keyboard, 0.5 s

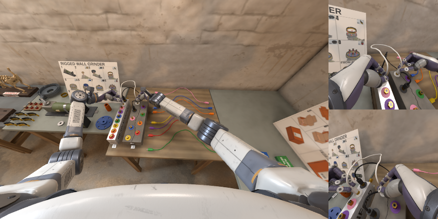R -191 559 544, -79 61 5, 4 -3 100, 0, tips 19 35 125, 16 52 126, 6 45 63, -10 42 56, -22 42 51. L -297 535 514, 75 66 0, -4 5 -100, 0, tips 17 -38 125, 16 -56 127, 6 -45 63, -10 -43 56, -22 -42 51. Base. Head 0 52. Camera 656, 0 78 62, 100 0 0

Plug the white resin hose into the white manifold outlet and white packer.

L> a1 z11 thumb -2 19 3 index -3 -21 2 middle 0 1 7 ring 0 3 8 little 0 1 7
